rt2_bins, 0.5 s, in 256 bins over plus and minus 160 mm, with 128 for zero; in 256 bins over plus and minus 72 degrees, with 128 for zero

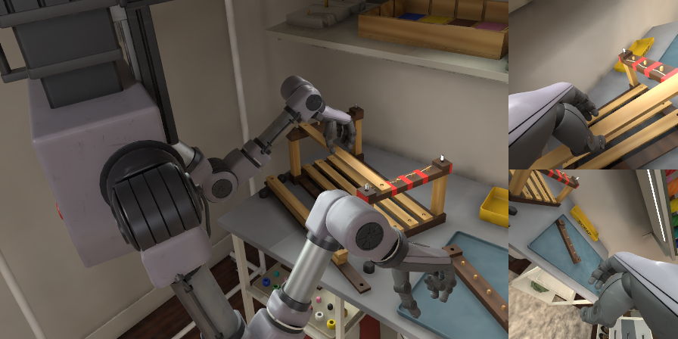R 421 -341 273, 7 -37 -93, 98 18 0, 42, tips 15 18 124, 23 75 126, 5 75 126, -11 40 66, -27 38 59. L 628 246 224, 4 -9 -100, -100 0 -4, 35, tips 15 -22 124, 23 -71 126, 5 -72 125, -13 -72 122, -33 -73 110. Base. Camera -13 -759 924, 29 79 -54, 91 -41 -11

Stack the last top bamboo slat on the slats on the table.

0 128 128 128 128 128 128 143 128 128 128 128 128 128 128 128 128 128 128 128 128 128 128 128 129 112 128 128 128 201 128 121 128 127 133 127 128 133 128 129 134 128 130 135 128 128 128 128
